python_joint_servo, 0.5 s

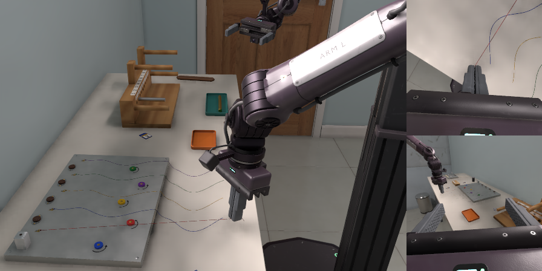R joints 12 76 -76 92 18 63 -143, 327 -233 1039, 25 96 -7, 96 -25 10, 110. L joints -39 49 -9 102 -32 -43 -68, 218 361 832, 8 7 -99, 74 -68 1, 0. Torso joints 945. Base. Camera 113 944 1327, 25 -84 -48, -96 -29 0
right.servo_j([0.215, 1.322, -1.323, 1.609, 0.306, 1.094, -2.494])
right.gripper.move(0.110)
left.servo_j([-0.676, 0.849, -0.154, 1.782, -0.556, -0.744, -1.179])
left.gripper.move(0.000)
torso.move(0.945)
base.move(0.000, 0.000, 0.000)

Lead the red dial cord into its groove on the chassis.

right.servo_j([0.215, 1.322, -1.323, 1.608, 0.307, 1.095, -2.493])
left.servo_j([-0.618, 0.767, -0.186, 1.803, -0.552, -0.827, -1.113])
left.gripper.move(0.004)
